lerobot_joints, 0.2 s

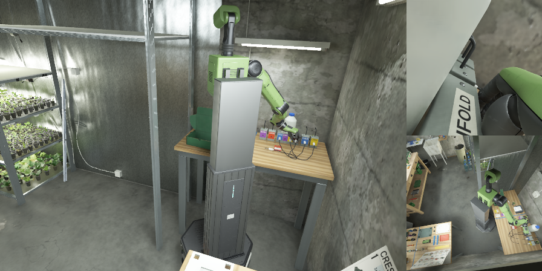R joints -10 44 56 -85 130, 137 -667 925, -22 -29 -93, -69 -63 36, 8, tips 12 37 123, 23 59 126, 4 60 125, -10 43 56. Torso joints 936. Base. Camera -1223 595 1688, 86 -32 -40, -33 -94 4
{"j1.pos": -10.5, "j2.pos": 44.4, "j3.pos": 55.8, "j4.pos": -84.9, "j5.pos": 130.0, "grip.pos": 8, "thumb_x.pos": 12.1, "thumb_y.pos": 37.0, "thumb_z.pos": 123.1, "index_x.pos": 22.9, "index_y.pos": 59.4, "index_z.pos": 126.2, "middle_x.pos": 4.0, "middle_y.pos": 59.9, "middle_z.pos": 125.4, "ring_x.pos": -9.9, "ring_y.pos": 43.5, "ring_z.pos": 55.7, "t1.pos": 936.1, "forward.pos": 0.0, "left.pos": 0.0, "turn_left.pos": 0.0}

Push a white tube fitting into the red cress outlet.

{"j1.pos": -9.5, "j2.pos": 44.7, "j3.pos": 55.6, "j4.pos": -84.0, "j5.pos": 129.7, "grip.pos": 0, "thumb_x.pos": 21.4, "thumb_y.pos": 78.8, "thumb_z.pos": 97.6, "index_x.pos": 18.8, "index_y.pos": 32.8, "index_z.pos": 113.2, "middle_x.pos": 4.9, "middle_y.pos": 36.8, "middle_z.pos": 112.2, "ring_x.pos": -9.9, "ring_y.pos": 43.6, "ring_z.pos": 55.8, "t1.pos": 936.0, "forward.pos": -0.1, "left.pos": 0.0, "turn_left.pos": 0.0}
